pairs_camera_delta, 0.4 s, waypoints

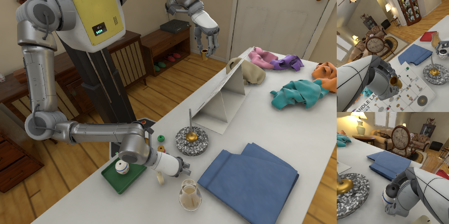R 43 218 707, 32 37 87, 85 29 -44, 48, tips 13 16 134, 26 79 136, 7 80 135, -12 46 60. L 154 -253 722, 13 70 70, -66 -47 59, 20, tips 16 -33 133, 26 -71 135, 7 -68 135, -11 -47 60. Camera 1492, -12 -70 -70

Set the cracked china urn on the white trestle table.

R: position x=+1 y=+3 z=+4 rotation rx=-0.5 ry=-0.3 rz=+0.4 grip=-15 thumb thumb_x=+2 thumb_y=+19 thumb_z=-3 index index_x=-1 index_y=-10 index_z=-2 middle middle_x=+0 middle_y=-9 middle_z=-2 ring ring_x=+0 ring_y=+0 ring_z=+0 | L: position x=+0 y=+0 z=+0 rotation rx=-0.1 ry=+0.0 rz=+0.0 grip=-15 thumb thumb_x=-7 thumb_y=-19 thumb_z=-7 index index_x=-2 index_y=+12 index_z=-3 middle middle_x=+0 middle_y=+6 middle_z=-3 ring ring_x=+0 ring_y=+0 ring_z=+0
